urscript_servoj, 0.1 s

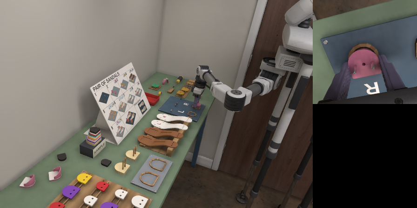R joints -72 85 92 130 -85 -91 123, 608 44 31, 0 0 -100, 1 100 0, 45. Torso joints 600. Base. Camera 373 1486 761, 29 -83 -47, -92 -38 11
servoj([-1.2541, 1.4837, 1.6084, 2.2613, -1.4773, -1.5945, 2.1451])
rq_move(150)
set_torso([0.600])
set_base([0.000, 0.000, 0.0000])

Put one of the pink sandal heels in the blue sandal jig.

rq_move(106)
